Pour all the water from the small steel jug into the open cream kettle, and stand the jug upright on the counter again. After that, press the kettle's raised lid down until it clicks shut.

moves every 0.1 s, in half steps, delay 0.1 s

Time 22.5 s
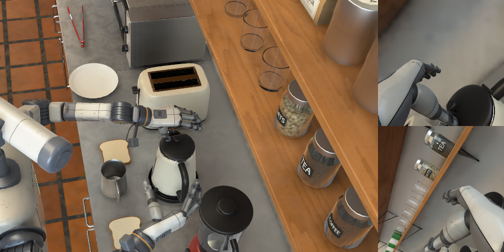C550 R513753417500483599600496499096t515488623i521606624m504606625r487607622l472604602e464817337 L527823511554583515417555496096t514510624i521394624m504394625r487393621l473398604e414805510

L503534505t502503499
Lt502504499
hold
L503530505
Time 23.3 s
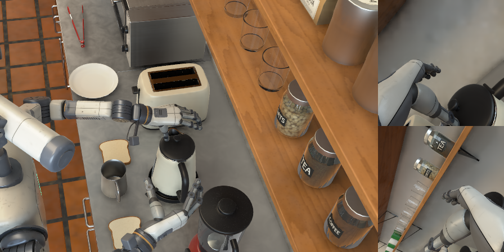C550 R514754418500483599600497499096t515488623i521606624m504606625r487607622l472604602e464817337 L526821512553583515416554496096t516514622i521394624m504394625r487393622l473398604e414805511

L471410484t499498501
L464428481t499497501e479462522
L468454483e477470516
L477476489e484482509
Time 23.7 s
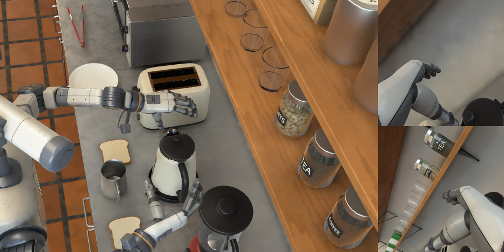C550 R514753418500483599600497499096t515488623i521606624m504606625r487607622l472604602e464817337 L519803508555582515417556496096t515512623i521394624m504394625r487393622l473398603e410796517

L488490494e491492504
hold
hold
hold
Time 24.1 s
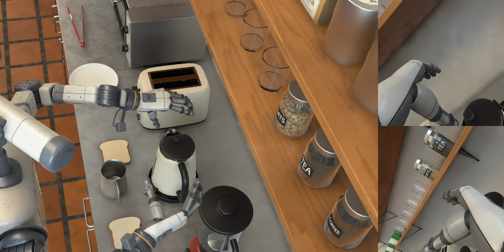C550 R514753418500483599600497499096t515488623i521606624m504606625r487607622l472604602e464817337 L518801507555582515417556496096t515512623i521394624m504394625r487393622l473398603e408795517

hold
hold
hold
hold
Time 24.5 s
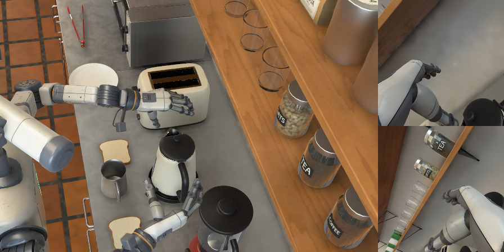C550 R514753418500483599600497499096t515488623i521606624m504606625r487607622l472604602e464817337 L518801507555582515417556496096t515512623i521394624m504394625r487393622l473397603e409795517

hold
hold
hold
hold
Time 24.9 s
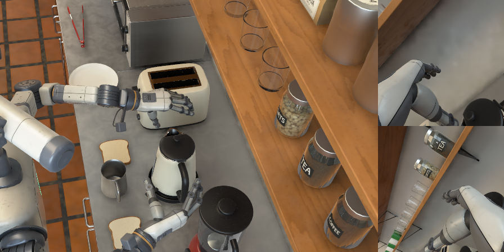C550 R514753418500483599600497499096t515488623i521606624m504606625r487607622l472604602e464817337 L518801507555582515417556496096t515512623i521394624m504394625r487393622l473397603e409795517

hold
hold
hold
hold
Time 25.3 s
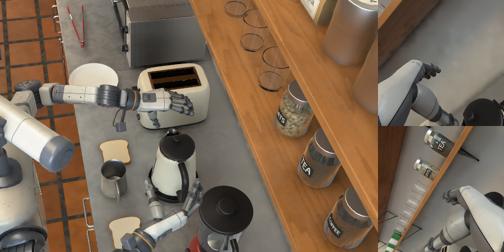C550 R514753418500483599600497499096t515488623i521606624m504606625r487607622l472604602e464817337 L518801507555582515417556496096t515512623i521394624m504394625r487393621l473397603e409795517

hold
hold
hold
hold
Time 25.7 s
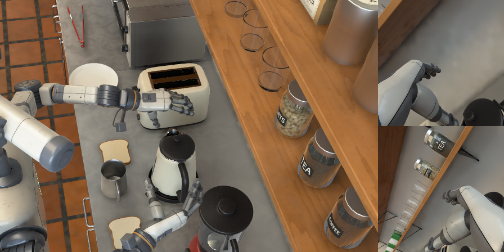C550 R514753418500483599600497499096t515488623i521606624m504606625r487607622l472604602e464817337 L518801507555582515417556496096t515512623i521394624m504394625r487393622l473397603e409795517

done
